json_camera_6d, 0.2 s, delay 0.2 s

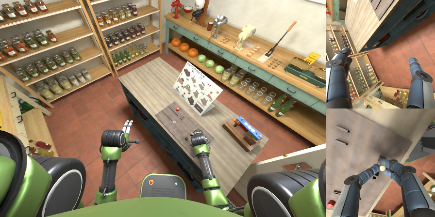R 229 250 930, 0 54 84, -38 78 -50, 3, tips 0 -10 145, 12 9 146, -12 11 146. L -202 152 755, 4 -19 98, -4 98 20, 126, tips 0 75 145, 12 -74 147, -12 -74 147. Base. Camera 988, 0 -54 -84
{"right": {"position": [0.229, 0.250, 0.930], "rotation": [0.926, 0.317, -0.205, -0.378, 0.780, -0.500], "gripper": 0.003, "thumb": [0.000, -0.010, 0.145], "index": [0.012, 0.009, 0.146], "middle": [-0.012, 0.011, 0.146]}, "left": {"position": [-0.202, 0.152, 0.755], "rotation": [0.999, 0.046, -0.028, -0.039, 0.980, 0.196], "gripper": 0.126, "thumb": [0.000, 0.075, 0.145], "index": [0.012, -0.074, 0.147], "middle": [-0.012, -0.074, 0.147]}, "base": [0.000, 0.000, 0.000]}

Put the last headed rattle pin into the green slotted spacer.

{"right": {"position": [0.233, 0.226, 0.893], "rotation": [0.923, 0.324, -0.209, -0.385, 0.777, -0.498], "gripper": 0.000, "thumb": [0.000, -0.002, 0.141], "index": [0.012, 0.003, 0.144], "middle": [-0.012, 0.004, 0.143]}, "left": {"position": [-0.202, 0.152, 0.755], "rotation": [0.999, 0.045, -0.029, -0.039, 0.980, 0.196], "gripper": 0.126, "thumb": [0.000, 0.075, 0.145], "index": [0.012, -0.074, 0.147], "middle": [-0.012, -0.074, 0.147]}, "base": [0.000, 0.000, 0.000]}
